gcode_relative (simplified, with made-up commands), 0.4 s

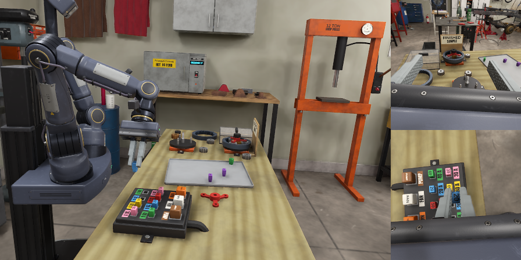R 336 -472 158, -11 -56 -82, -98 20 0, 13. L 360 272 265, 94 -34 -7, -35 -94 -6, 110. Base. Camera 411 -1292 472, 11 96 -25, 99 -10 5

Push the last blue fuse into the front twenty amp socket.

T1 G91 G1 X11.0 Y2.2 Z-24.3 A0.0 B0.1 C0.4 S0.1
